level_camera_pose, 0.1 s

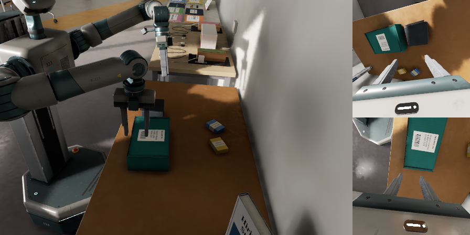R -110 577 692, 0 100 0, 100 0 0, 60. L -22 537 1094, 12 93 -34, 5 34 94, 95. Base. Camera 787, 3 59 81, 100 -5 0
R472644423500600500600500500060 L494634523512593466505534594095 B500500500

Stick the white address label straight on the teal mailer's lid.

done
